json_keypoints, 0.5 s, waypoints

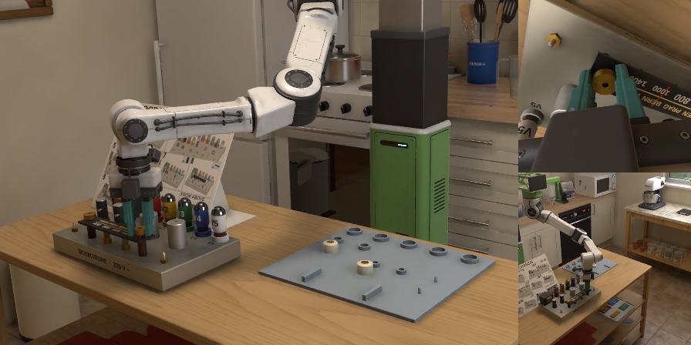R 878 -51 103, 0 0 -100, 57 -82 0, 25. Base. Camera 1753 1078 608, -71 -65 -27, -66 75 -5
{"arm": {"points": [878.5, -50.2, 223.0, 865.6, -31.9, 102.9, 891.4, -69.2, 103.0]}, "base": [0.0, 0.0, 0.000]}

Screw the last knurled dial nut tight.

{"arm": {"points": [878.1, -50.5, 222.8, 888.5, -33.2, 102.8, 867.9, -68.1, 102.9]}, "base": [0.0, -0.1, 0.000]}
